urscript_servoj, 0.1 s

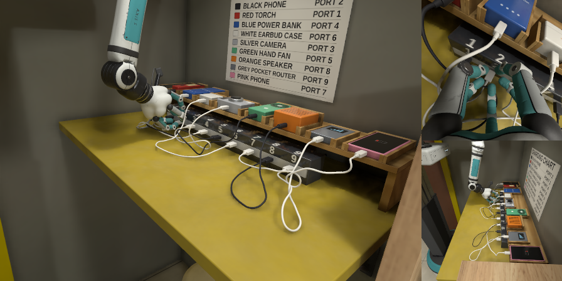R joints -10 80 115 -1 -69 124, 548 89 45, 80 15 -58, -17 -87 -46, 29, tips 0 -23 147, 22 -7 147, 13 18 147, -13 18 146, -23 -7 146. Torso joints 964. Base. Camera 38 -675 300, 62 71 -34, 77 -64 5
servoj([-0.1699, 1.3942, 2.0000, -0.0193, -1.2006, 2.1641])
rq_move(208)
set_thumb([0.000, -0.023, 0.147])
set_index([0.022, -0.007, 0.147])
set_middle([0.013, 0.018, 0.147])
set_ring([-0.013, 0.018, 0.146])
set_little([-0.023, -0.007, 0.146])
set_torso([0.964])
set_base([0.000, 0.000, 0.0000])

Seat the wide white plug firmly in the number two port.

servoj([-0.1649, 1.3978, 1.9900, -0.0278, -1.1792, 2.1645])
rq_move(202)
set_thumb([0.000, -0.024, 0.147])
set_index([0.023, -0.007, 0.147])
set_middle([0.014, 0.019, 0.147])
set_ring([-0.015, 0.022, 0.147])
set_little([-0.027, -0.009, 0.147])
set_base([0.000, 0.000, 0.0001])
